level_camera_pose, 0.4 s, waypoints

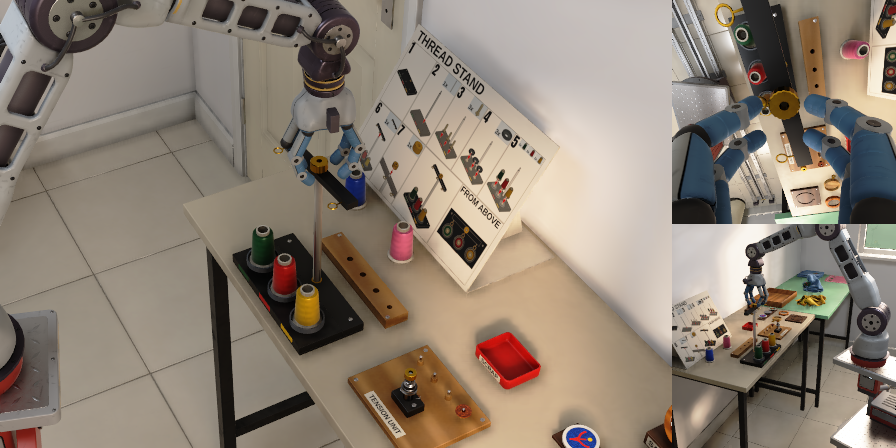R 7 1083 1351, 0 100 1, 95 0 31, 37, tips 18 -26 147, 18 26 147, -18 26 146, -18 -26 146. Camera 1363, 2 66 75, 100 -3 0
R502771588500600501595500531037t500500500i500500500m500500500r500500500

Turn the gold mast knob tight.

R505771591500600501527499596037i500501500
